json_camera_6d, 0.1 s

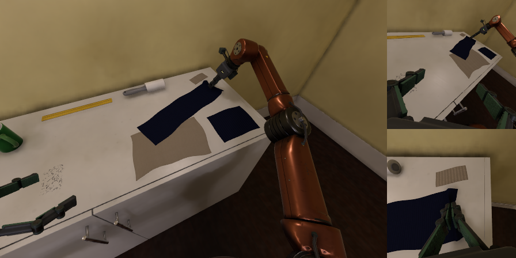R 102 -246 868, -39 27 88, 67 -57 47, 3. L -356 151 406, 37 -25 89, 91 27 -30, 138. Camera 1395, 0 -64 -77
{"right": {"position": [0.102, -0.246, 0.868], "rotation": [-0.630, -0.775, -0.045, 0.670, -0.572, 0.473], "gripper": 0.003}, "left": {"position": [-0.356, 0.151, 0.406], "rotation": [0.169, -0.928, -0.332, 0.913, 0.274, -0.303], "gripper": 0.138}}

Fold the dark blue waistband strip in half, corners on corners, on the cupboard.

{"right": {"position": [0.102, -0.252, 0.859], "rotation": [-0.633, -0.773, -0.039, 0.670, -0.573, 0.473], "gripper": 0.006}, "left": {"position": [-0.356, 0.151, 0.407], "rotation": [0.169, -0.928, -0.331, 0.913, 0.274, -0.303], "gripper": 0.138}}
